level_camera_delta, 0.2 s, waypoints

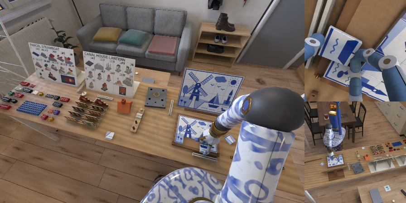R 321 760 237, -2 100 -7, 27 7 96, 33, tips 0 -59 148, 7 4 147, -6 4 146. Base. Head 45 54. Camera 789, 0 81 59, 100 0 0

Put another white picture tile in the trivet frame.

R501503499500500500486t500505500i496497498m504497497 B500500500 E499500
